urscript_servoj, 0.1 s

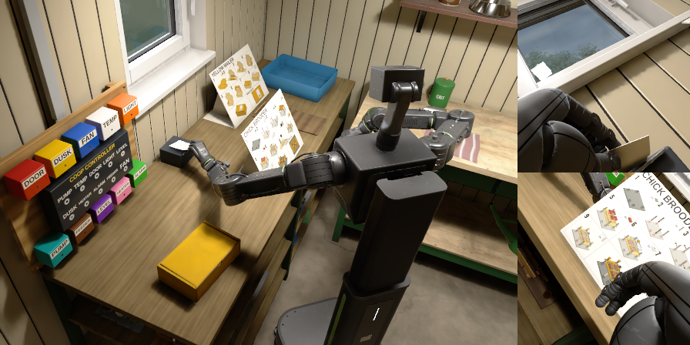R joints 80 63 -92 125 87 -42 -10, 421 -114 161, 3 8 -100, 35 93 9, 44, tips 13 11 104, 20 67 105, 5 68 105, -8 34 56, -18 33 50. L joints 41 49 -64 59 -69 -47 144, 674 478 100, 83 32 -45, -42 -16 -89, 0, tips 13 -34 104, 20 -44 105, 5 -45 105, -8 -34 51, -17 -33 46. Torso joints 794. Base. Camera -806 735 1210, 72 -28 -64, -31 -95 6
servoj([1.4032, 1.0916, -1.6064, 2.1842, 1.5126, -0.7371, -0.1675]) # right
rq_move(117) # right
set_thumb([0.013, 0.011, 0.104]) # right
set_index([0.020, 0.067, 0.105]) # right
set_middle([0.005, 0.068, 0.105]) # right
set_ring([-0.008, 0.034, 0.056]) # right
set_little([-0.018, 0.033, 0.050]) # right
servoj([0.7131, 0.8590, -1.1256, 1.0361, -1.2116, -0.8176, 2.5109]) # left
rq_move(255) # left
set_thumb([0.013, -0.034, 0.104]) # left
set_index([0.020, -0.044, 0.105]) # left
set_middle([0.005, -0.045, 0.105]) # left
set_ring([-0.008, -0.034, 0.051]) # left
set_little([-0.017, -0.033, 0.046]) # left
set_torso([0.794])
set_base([0.000, 0.000, 0.0000])

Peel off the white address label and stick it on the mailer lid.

servoj([1.4030, 1.0900, -1.6065, 2.1814, 1.5135, -0.7373, -0.1687]) # right
rq_move(116) # right
set_index([0.020, 0.066, 0.105]) # right
servoj([0.6795, 1.0052, -1.0699, 1.3072, -1.0124, -0.8089, 2.3011]) # left
rq_move(254) # left
set_thumb([0.014, -0.039, 0.103]) # left
set_index([0.019, -0.040, 0.104]) # left
set_middle([0.005, -0.043, 0.104]) # left
set_ring([-0.009, -0.035, 0.050]) # left
set_little([-0.017, -0.034, 0.045]) # left
